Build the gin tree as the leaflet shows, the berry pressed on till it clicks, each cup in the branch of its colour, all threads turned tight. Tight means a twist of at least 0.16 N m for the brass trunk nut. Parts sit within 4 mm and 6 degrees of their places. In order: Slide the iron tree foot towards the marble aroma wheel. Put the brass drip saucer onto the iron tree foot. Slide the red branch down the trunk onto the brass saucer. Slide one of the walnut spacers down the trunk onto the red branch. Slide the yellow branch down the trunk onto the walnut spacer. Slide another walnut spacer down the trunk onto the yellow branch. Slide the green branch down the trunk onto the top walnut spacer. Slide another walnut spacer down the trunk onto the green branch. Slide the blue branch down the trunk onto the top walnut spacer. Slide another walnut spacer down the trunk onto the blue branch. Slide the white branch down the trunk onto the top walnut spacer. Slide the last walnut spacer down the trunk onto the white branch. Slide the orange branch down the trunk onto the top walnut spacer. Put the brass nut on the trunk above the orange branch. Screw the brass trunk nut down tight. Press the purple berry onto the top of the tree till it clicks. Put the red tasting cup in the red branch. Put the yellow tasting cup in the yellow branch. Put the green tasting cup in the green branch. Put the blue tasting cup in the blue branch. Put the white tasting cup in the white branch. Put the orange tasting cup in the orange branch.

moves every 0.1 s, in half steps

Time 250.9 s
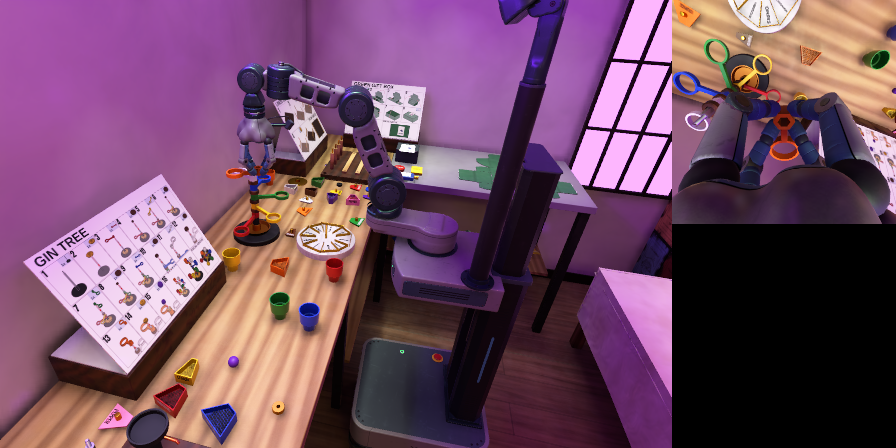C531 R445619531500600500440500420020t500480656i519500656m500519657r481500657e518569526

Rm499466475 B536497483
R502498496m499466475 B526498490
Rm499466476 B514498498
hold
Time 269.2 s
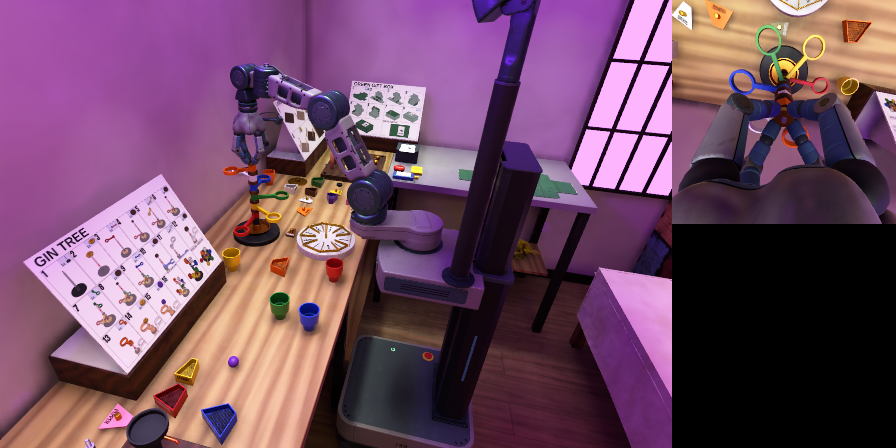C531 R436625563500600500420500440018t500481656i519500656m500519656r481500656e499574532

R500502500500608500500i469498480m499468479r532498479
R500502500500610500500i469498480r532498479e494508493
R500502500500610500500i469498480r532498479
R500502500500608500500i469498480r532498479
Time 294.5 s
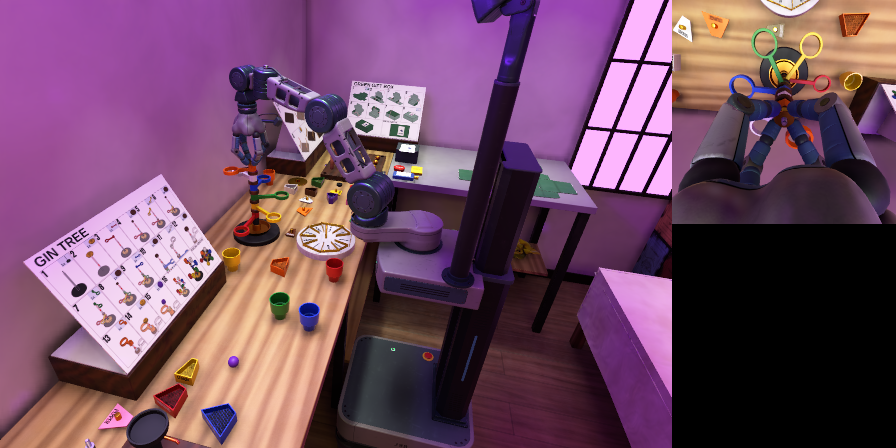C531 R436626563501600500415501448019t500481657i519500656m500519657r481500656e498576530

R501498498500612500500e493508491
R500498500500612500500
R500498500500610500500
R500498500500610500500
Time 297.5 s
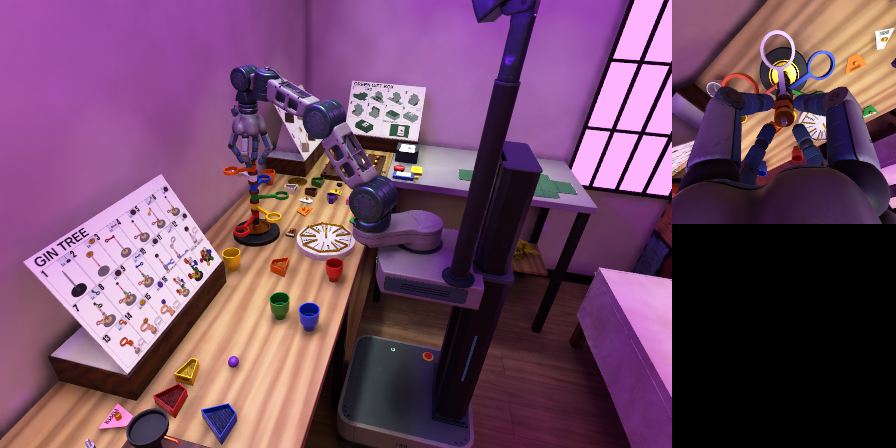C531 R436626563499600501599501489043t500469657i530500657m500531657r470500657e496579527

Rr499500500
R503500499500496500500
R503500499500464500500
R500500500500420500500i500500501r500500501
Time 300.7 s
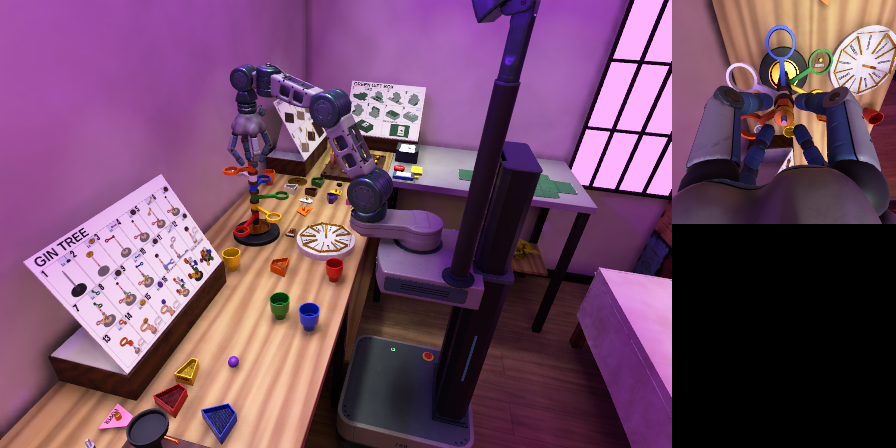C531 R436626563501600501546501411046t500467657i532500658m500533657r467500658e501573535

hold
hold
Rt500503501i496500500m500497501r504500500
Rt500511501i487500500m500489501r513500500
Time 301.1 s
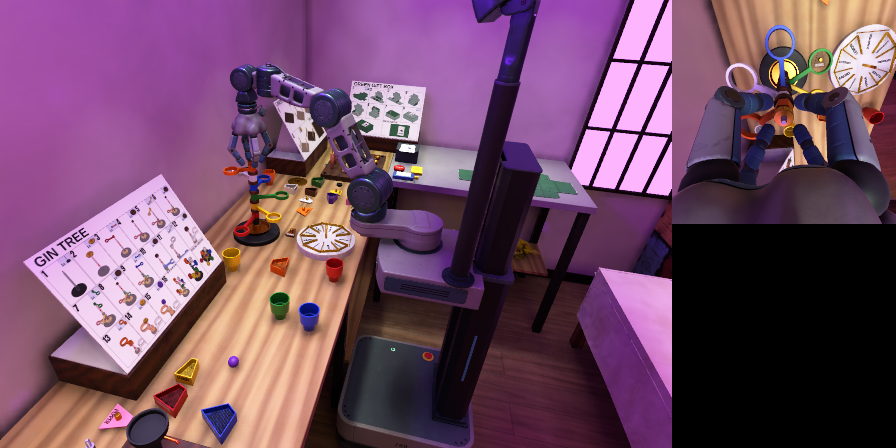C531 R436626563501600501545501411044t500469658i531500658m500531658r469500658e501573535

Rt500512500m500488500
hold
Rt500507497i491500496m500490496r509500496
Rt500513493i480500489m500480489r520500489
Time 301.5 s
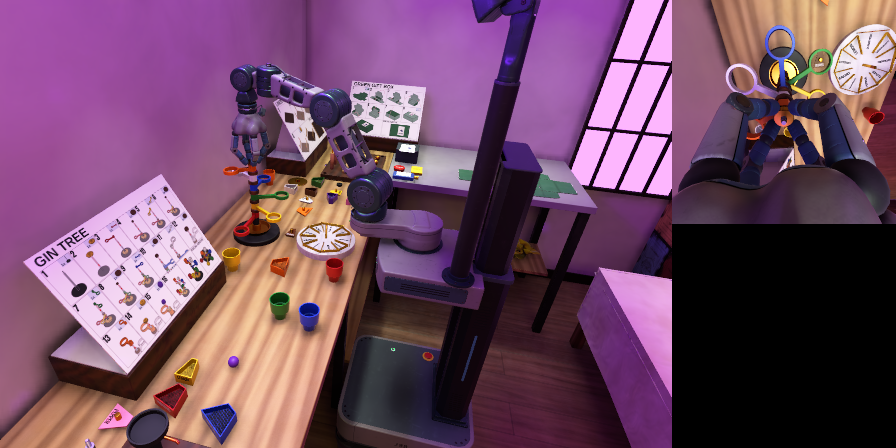C531 R436626563501600501545501411022t500479657i520500657m500520657r480500657e501573535

R500500500500502500500t500520489i470500481m500472482r529500482
R500498500499536502500
R500496500499578502500t500514493i476500487m500478488r522500488e492504482
R500496500500604500500t500515492i475500485m500477487r524500486
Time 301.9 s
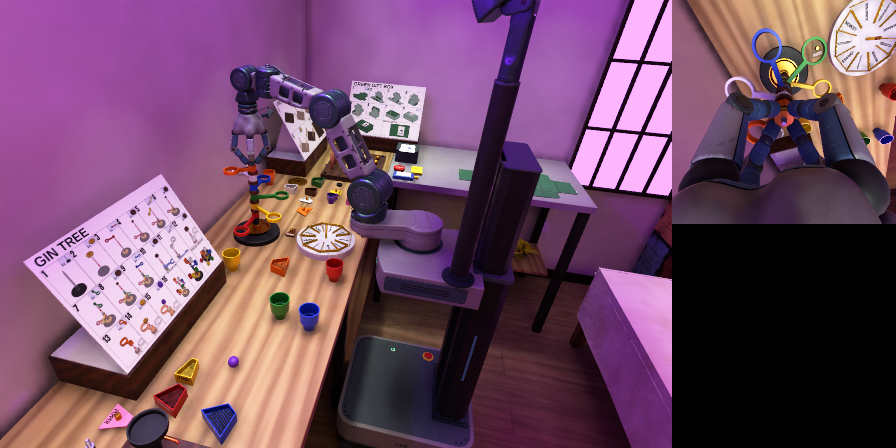C531 R436626563500600500509500400019t500481656i519500657m500519656r481500656e500573533

R500496500501610498500t500517491i472500483m500474485r527500484
R500498500501610498500t500520489i469500480m500471482r530500481
R500498500500610500500t500521488i467500478m500469480r532500479e490510487
R502498501500610500500
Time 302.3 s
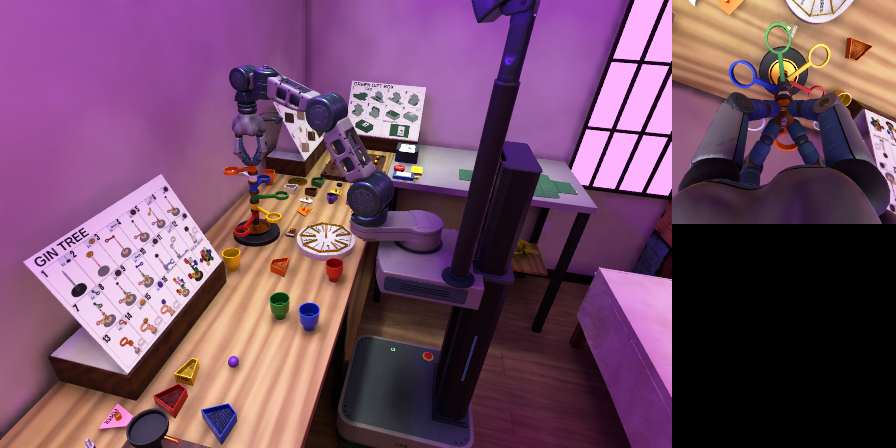C531 R436626563501600500442500419019t500481656i519500657m500519656r481500656e498575531

R503498499500610500500
R500498500500608500500e494508493
R500496500500610500500
R501498498501610498500
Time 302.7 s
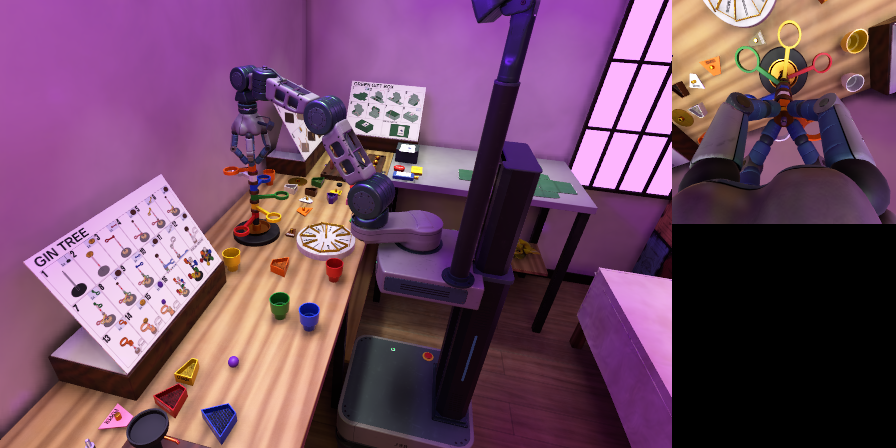C531 R436626563501600499400500496018t500481656i519500657m500518656r481500656e497577529

R503498499500610500500
R503496499500610500500e497506492
R501496498500610500500
R501498498500610500500
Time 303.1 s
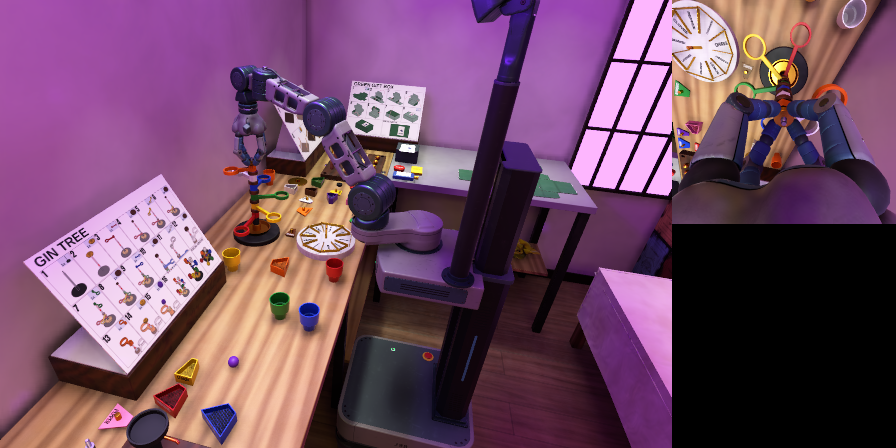C531 R436626563500600499421501562018t500481656i519500657m500518656r481500656e497578528

R501498498500610500500
R501498498500610500500
R501498498500608500500
R501498498500610500500e499504497
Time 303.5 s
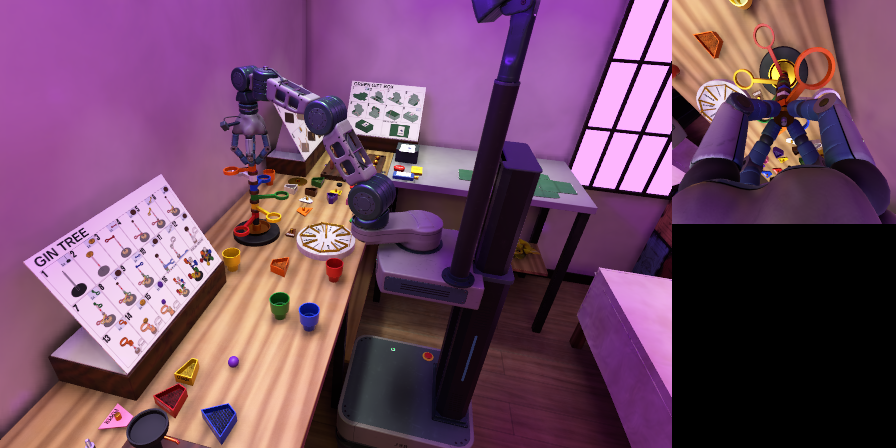C531 R436626563499600500500500600018t500481656i519500657m500518656r481500656e497577528

R500498500500610500500
R501498498500610500500
R500498500500608500500
R500498500500592500500
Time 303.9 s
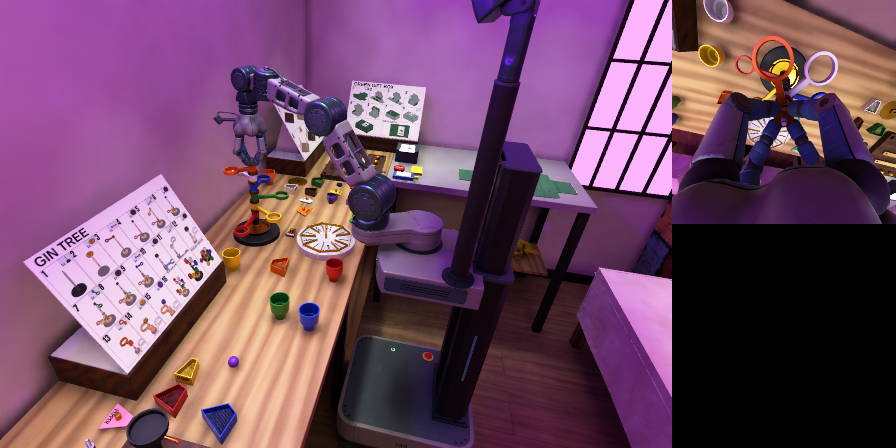C531 R436626563500600500571500570018t500481656i519500657m500518656r481500656e497577528

R500496500500572500500
R500496500500560500500
R500498500500558500500t500519490i469500480m500471482r530500481
R501498498501558503500t500515493i475500485m500477487r524500486
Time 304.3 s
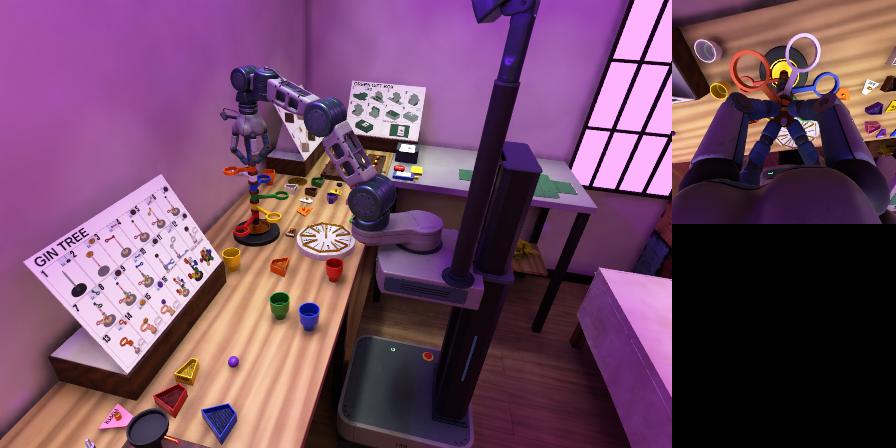C531 R436626563500600500593500537019t500481656i519500657m500519656r481500656e497578528

R501498498502558501500t500517491i472500482m500474484r527500483
R500498500500558500500t500519490i469500480m500471482r530500481
R500498500500556500500t500521488i467500478m500469480r531500479
R500498500500540500500
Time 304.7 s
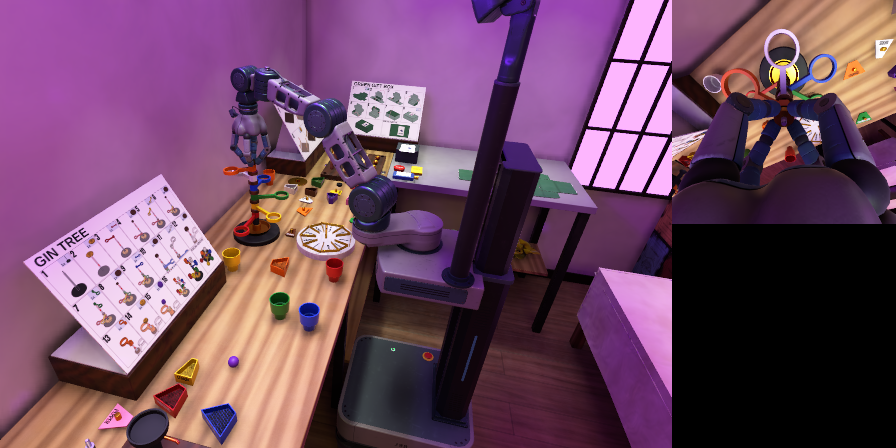C531 R436626563499600501600501495020t500481656i520500657m500519656r481500657e497578528

R500498500r532500479
R500498500
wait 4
R502496501
R501496503
hold
hold
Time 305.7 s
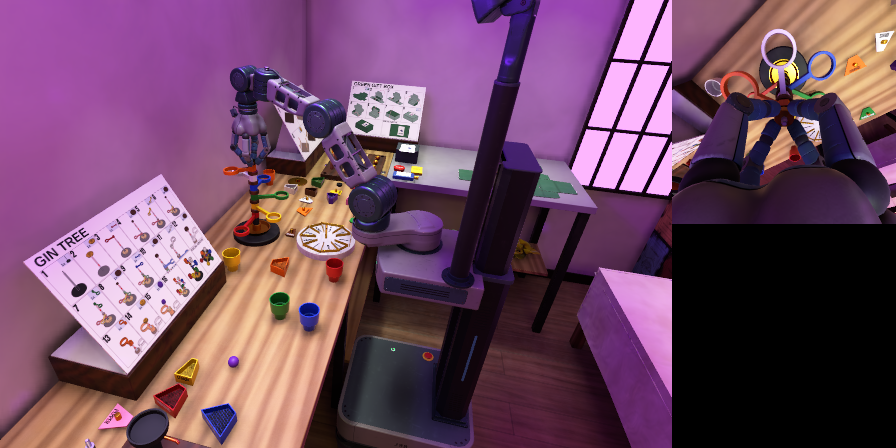C531 R436626563500600501600500492020t500481656i520500657m500520657r481500657e497579528

R502496501499516502500i465500477m501467478
R502496501499524502500i465500476m501466477r533500478
R502496501500518500500
hold
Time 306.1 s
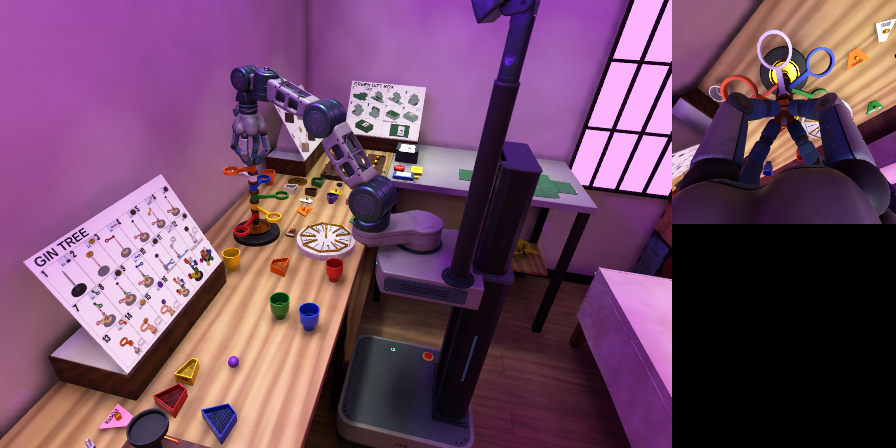C531 R436626563500600501598501483020t500480656i520500657m500520657r481500657e497579527

hold
hold
Rt500511495i481500490m500482491r518500491
Rt500501500i501500500m500501500r501500500
Rt500498500i502500500m500502500r498500500
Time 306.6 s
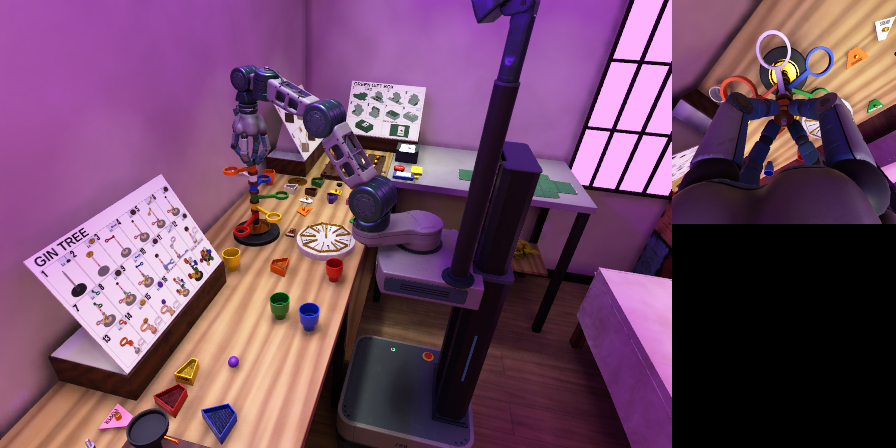C531 R436626563500600501598501482023t500479657i521500657m500521657r479500658e497579528

Rt500496500i504500500m500504500r496500500
R500500500500502500500t500490499i511500499m500510499r490500499
R500500500t500488500i511500500m500511500r488500499
Rt500492500i508500500m500508500r491500500
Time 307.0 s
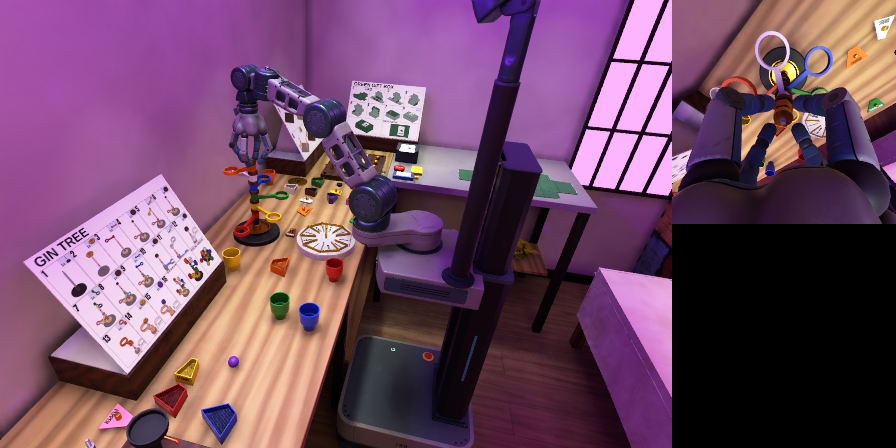C531 R436626563500600501598501481043t500468657i531500657m500530657r469500657e497579528

Rt500497501r496500501
hold
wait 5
R500502500
hold
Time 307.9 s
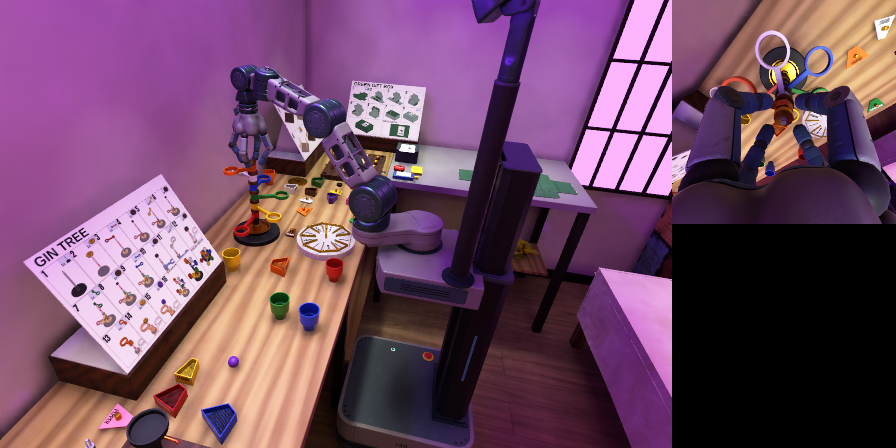C531 R436626563500600501598501481046t500467658i533500657m500532657r467500658e497579528

hold
hold
R500484500
R503462497500496500500
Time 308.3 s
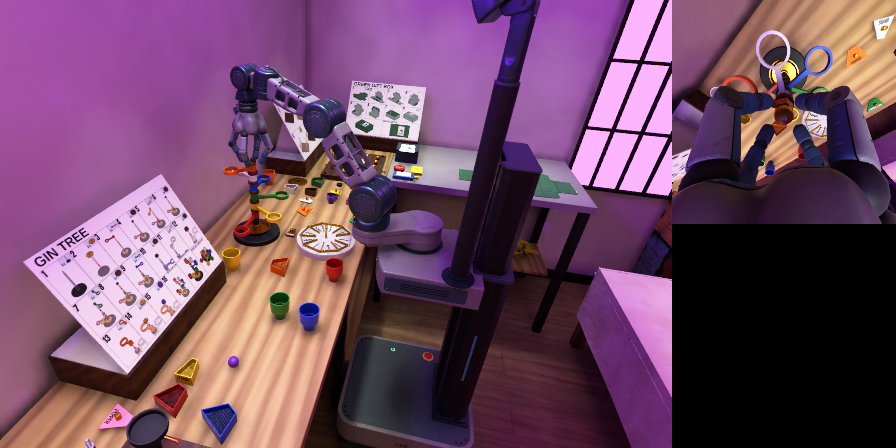C531 R436624563500600501598501481046t500467658i533500657m500532657r467500658e497579528

R519436486500486500500e503492497
R537418472500474500500e516482487
R552412452500460500500
R559424440501450498500
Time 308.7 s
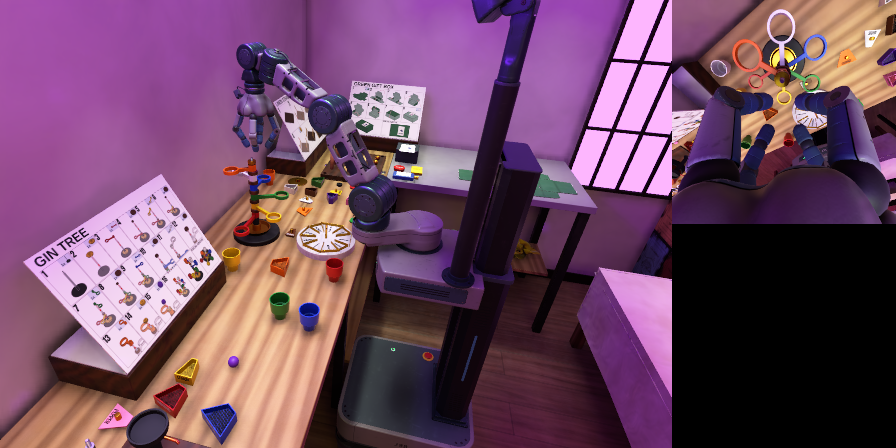C531 R444607556499600501600501504046t500467658i533500657m500532657r467500658e500575525

R554456416499446497500
R544490395499446497500
R531518383501450498500
R522536384501454498500
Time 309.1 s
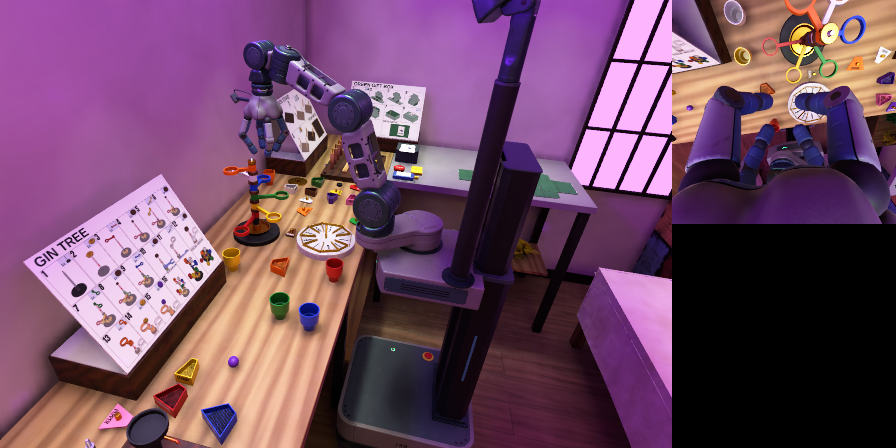C531 R452605537499600501593500537046t500467658i533500657m500532657r467500658e513568509

R514546387498458499500
R511550390498460499500
R509552395500464500500
R507552399500466500500e528500449
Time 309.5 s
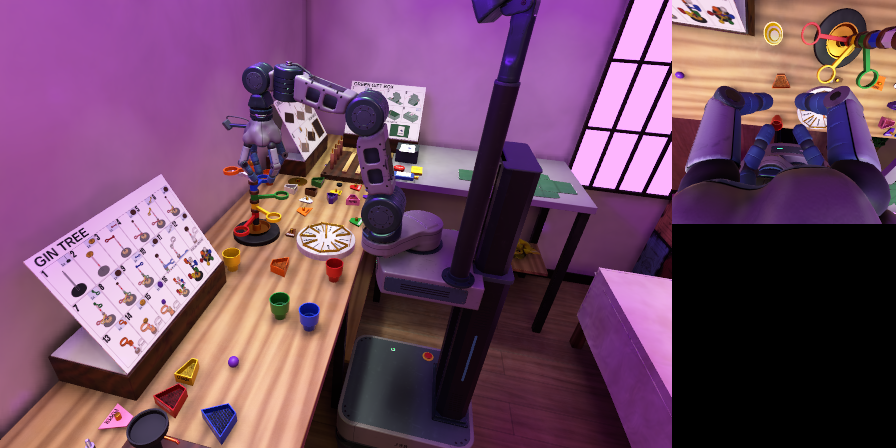C531 R455617511500600501576500565046t500467658i533500657m500532657r467500658e523565496

R505550405500470500500e511516448
R503550408500472500500e501532451
R504554411500474500500
R502558406500472500500
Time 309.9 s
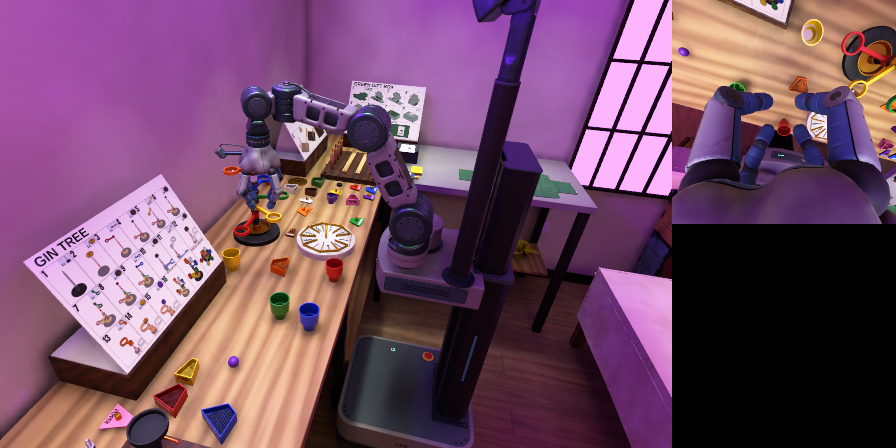C531 R455627494500600501563499578046t500467658i533500657m500532657r467500658e524572486

R499562398500470500500
R496562394500472500500
R496564394500472500500
R494564394499474502500
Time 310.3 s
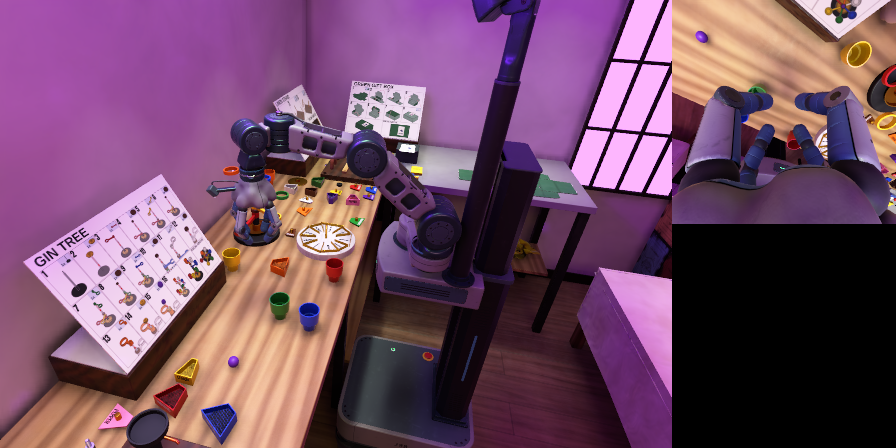C531 R454642469500600501543499590046t500467658i533500657m500532657r467500658e523585477

R492564395497474501500e473560465
R489564396498476499500
R486566399498478499500
R489566396499478502500e457566456
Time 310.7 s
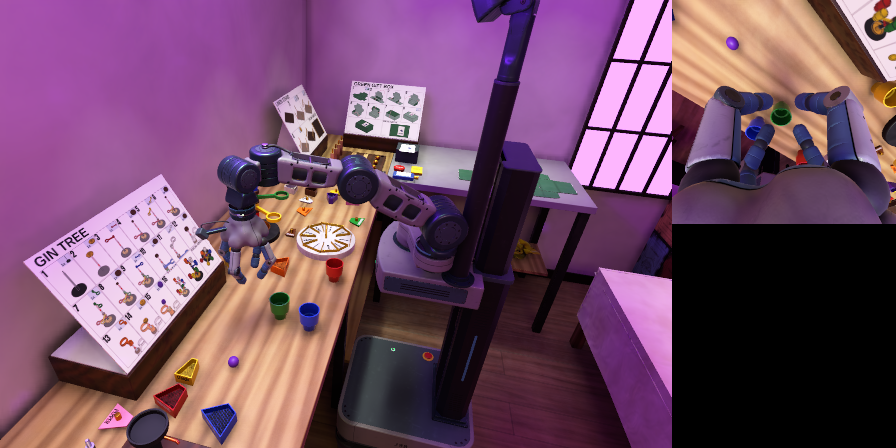C531 R452656447501600500527499596046t500467658i533500657m500532657r467500658e517598468

R487566395499478502500e462568452
R480568401498480499500e475568444
R483566400498482499500e483566441
R485560405499484502500
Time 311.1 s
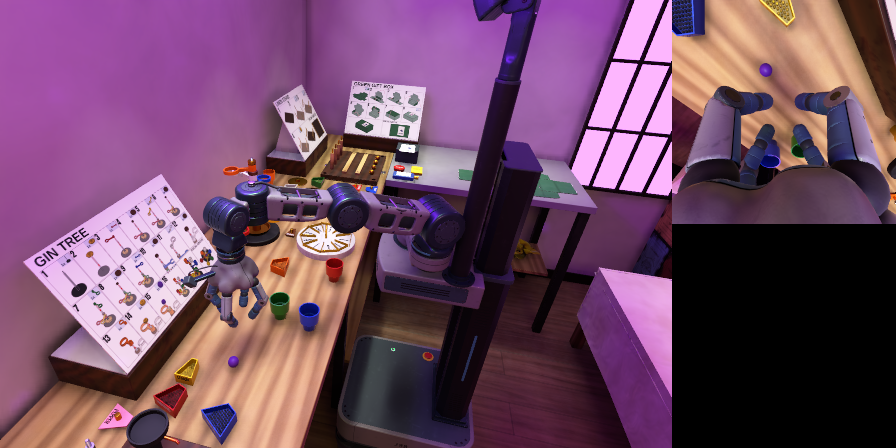C531 R449670425501600501512499599046t500467658i533500657m500532657r467500658e511611457

R483556420499486502500
R485538442499490502500
R492522466
R495508487
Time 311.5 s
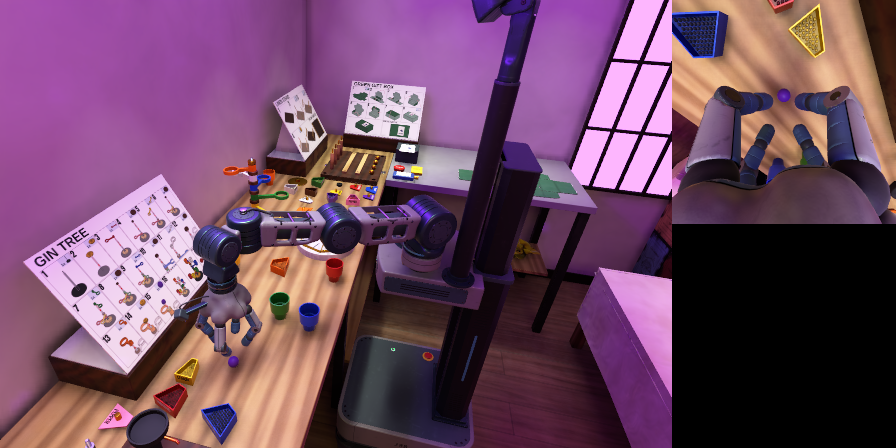C531 R447677414501600501507499600046t500467658i533500657m500532657r467500658e506621449

hold
hold
hold
R500510500t500502500i498500500m500498500r502500499
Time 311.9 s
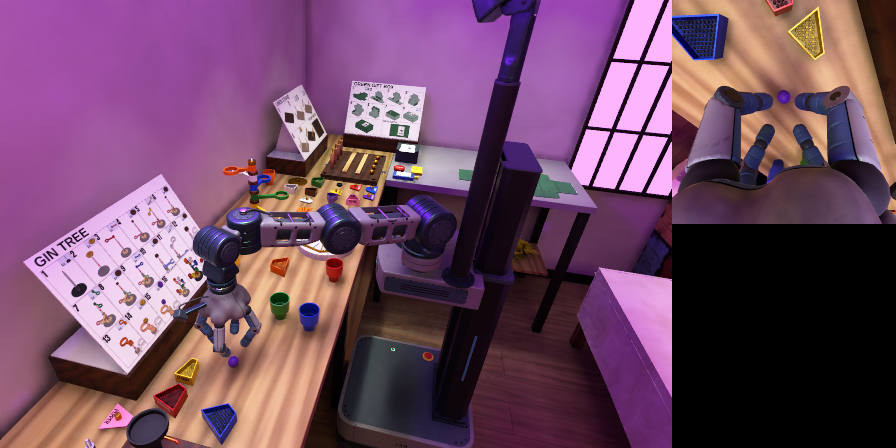C531 R447678414500600500507500600046t500467658i533500657m500532657r467500658e506621449

R500524500t500504499i494500499m500495499r507500498
R500546500t500502500i498500500m500498500r502500500
R499560502497498501500t500506498i492500497m500493497r509500497
R501562503t500500501i501500501m500501501r498500501
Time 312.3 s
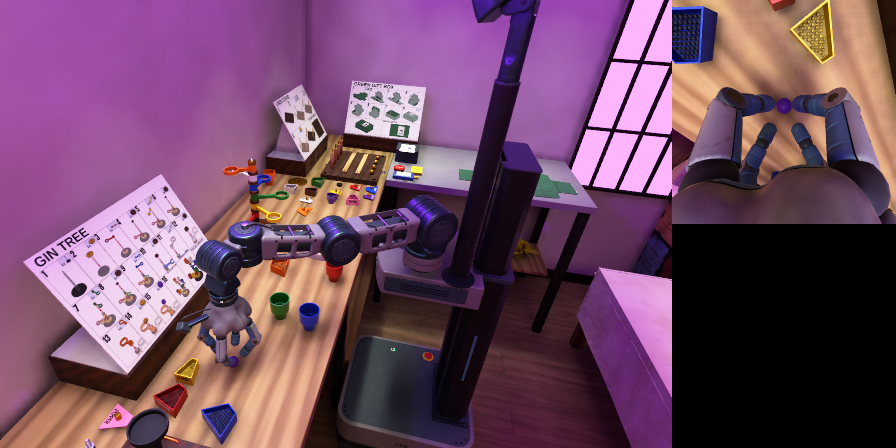C531 R446688414500600500506500600037t500472657i527500656m500527656r473500656e506630449

R501550503500500500500e510550498
R499536497t500497501
R501522498e521520485
R501510503i501500500e528504479
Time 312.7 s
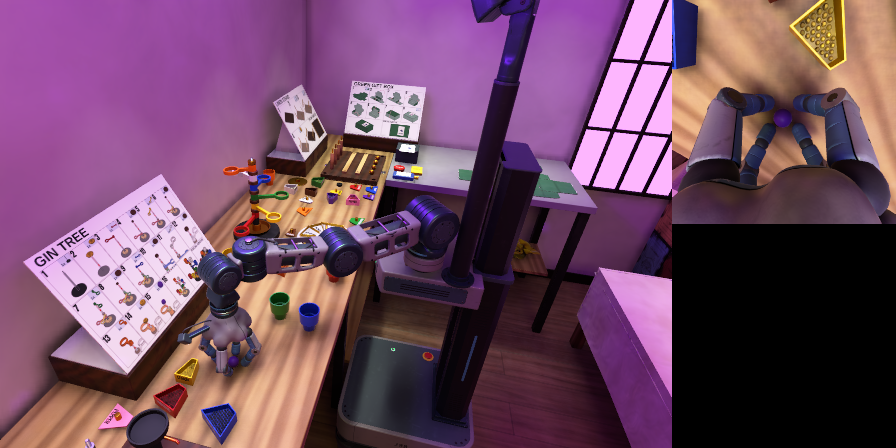C531 R446695414501600499506500600041t500470658i530500658m500530657r470500658e508637448

hold
hold
hold
hold
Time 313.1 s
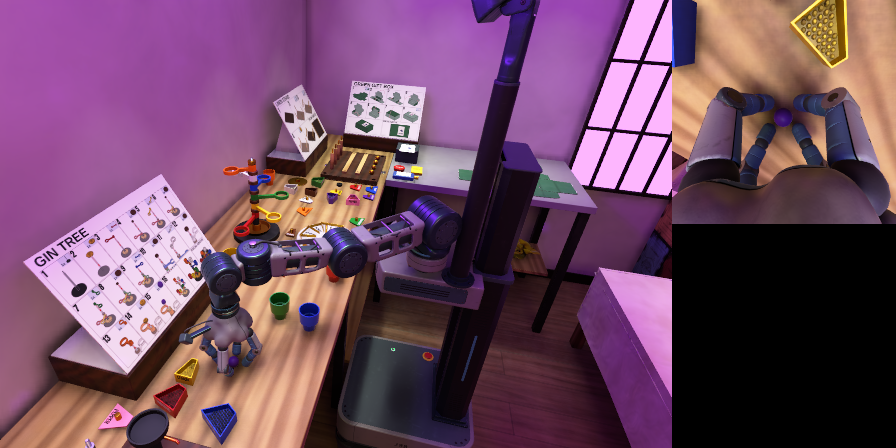C531 R447695414500600500506500600042t500469658i530500658m500530658r469500658e511636447

hold
Rt500506500i494500500m500494500r506500500
Rt500512500i488500500m500488500r512500500
Rt500512500i488500500m500488500r512500500
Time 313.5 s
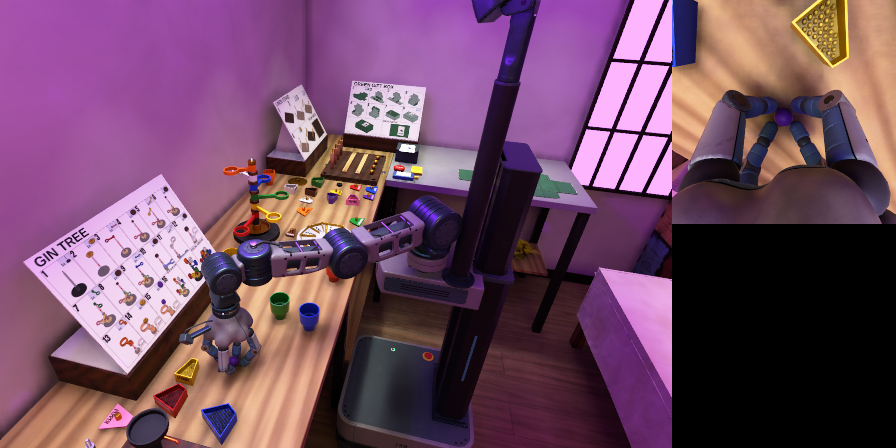C531 R447695414500600500506500600027t500477658i523500658m500523658r476500658e511637446

Rt500506497i490500496m500490496r510500496
Rt500501500i499500500m500499500r504500500
Rt500507497i491500496m500490496r509500496
Rt500514494i480500490m500480490r520500490
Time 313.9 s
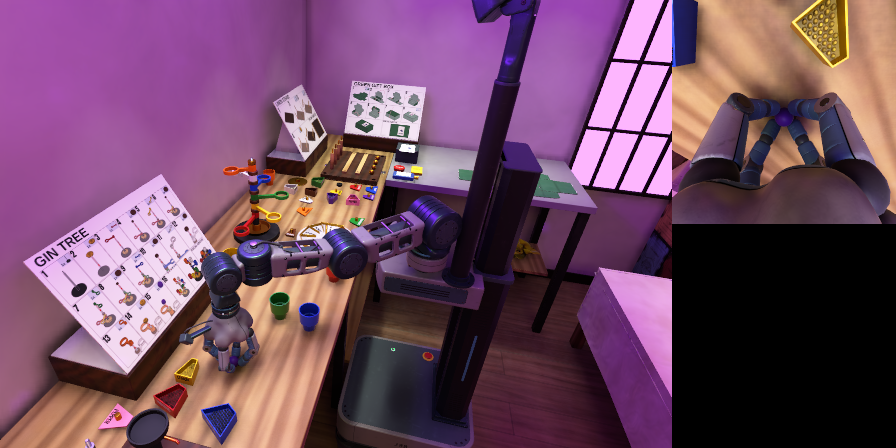C531 R447695414500600500506500600022t500480657i521500657m500521658r480500658e511637446

Rt500521488i469500481m500468480r531500480
R500498500t500522488i468500480m500467479r532500479
R500486500t500520489i469500481m500469480r531500481
R499472502i470500481r530500481
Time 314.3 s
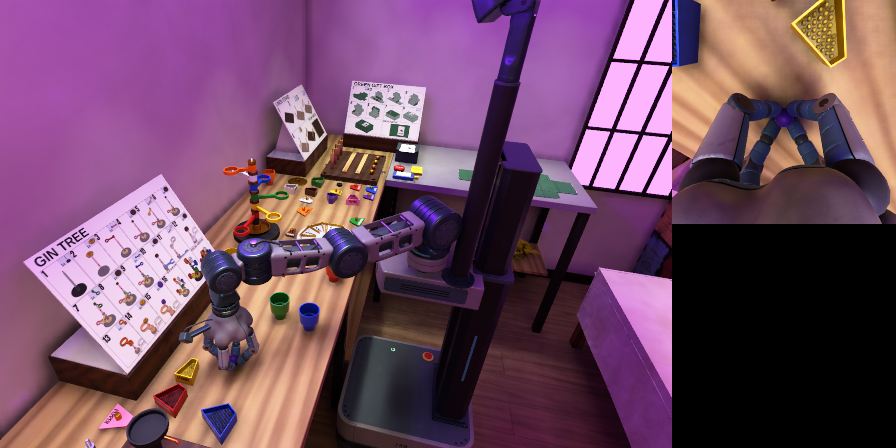C531 R447694414500600500506500600019t500482656i519500657m500519657r481500657e511636446

R498448514
R496430531
R491430563e495434543
R486442592e487442564
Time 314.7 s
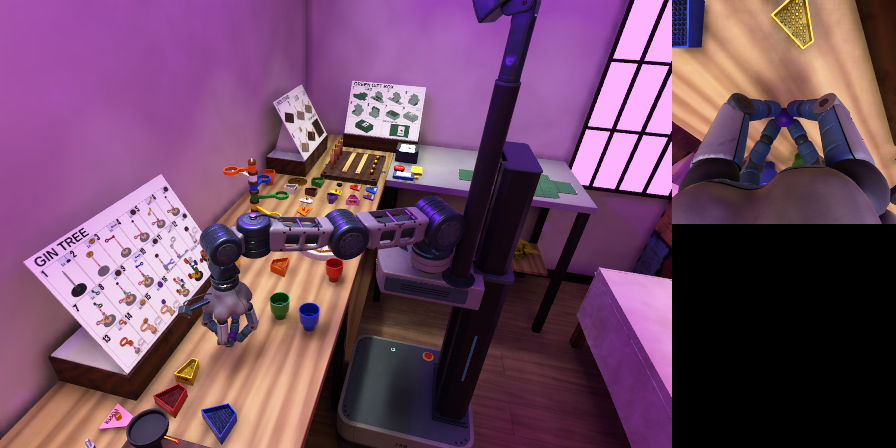C531 R445680424499600500506500600019t500482656i519500657m500519657r481500657e511625450

R482452612
R482454612
R485454611
R484454612
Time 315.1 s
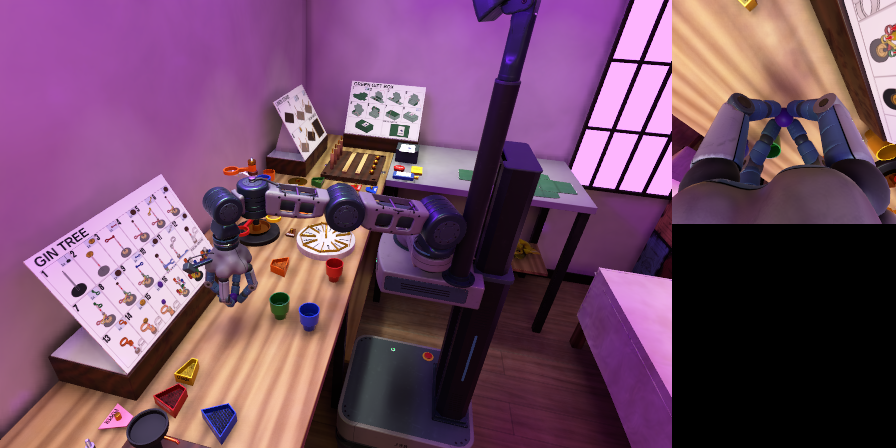C531 R442670447500600500506500600019t500482656i519500657m500519657r481500657e510615464

R485450611
R486446607
R490440604
R490436602
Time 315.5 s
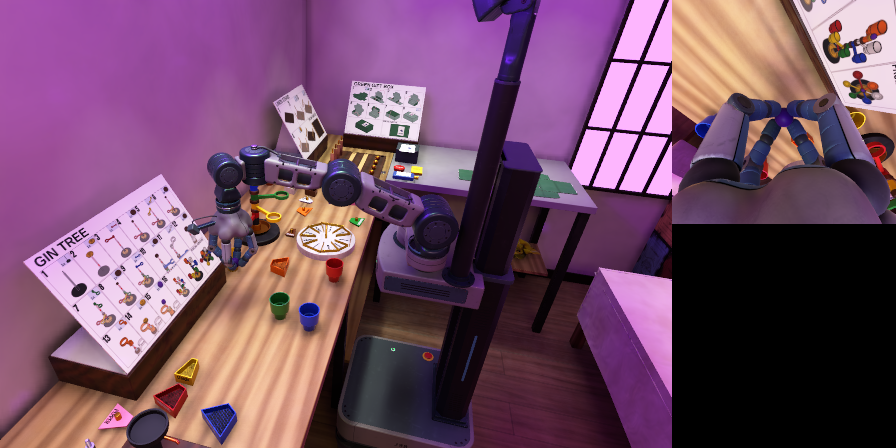C531 R439660467500600500506500600019t500482656i519500657m500519657r481500657e509603475

R491430600
R493426596
R497422592
R499420586
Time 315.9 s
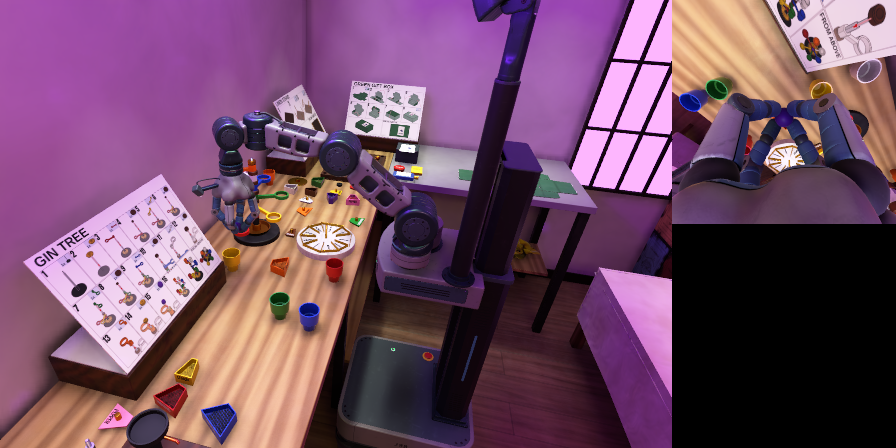C531 R438642490500600500506500600019t500482656i519500657m500519657r481500657e508588485

R500426574
R498436562
R500444552e499442554
R501460539
